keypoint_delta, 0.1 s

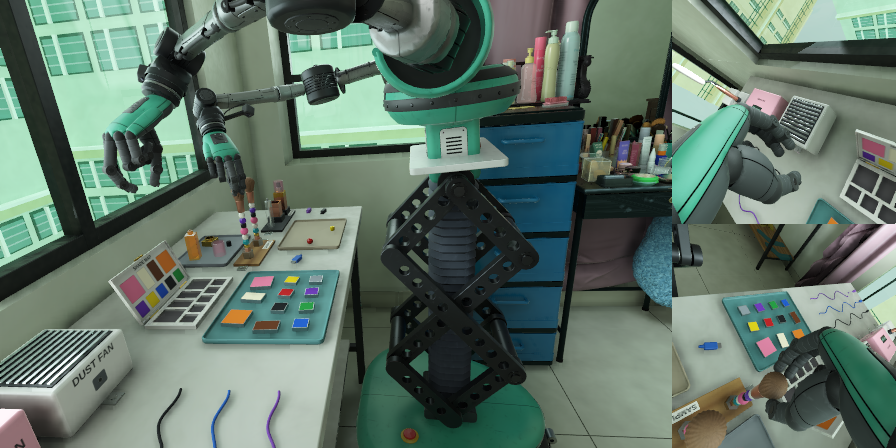R -262 219 918, 1 100 1, 46 0 -89, 31, tips 15 23 125, 24 69 126, 6 70 125, -10 40 66, -21 39 60. L -332 128 630, -1 100 0, 65 0 76, 24, tips 15 -27 125, 24 -67 126, 6 -67 125, -10 -40 66, -21 -39 60. Base. Camera 414, -3 34 94, 100 8 0

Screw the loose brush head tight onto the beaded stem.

R499500501510500498490501506t501505499i499497499m500498499r500500500l500500500 L500500501504499504498499497t500500500i500500500m500499500r500500500l500500500 B500500500
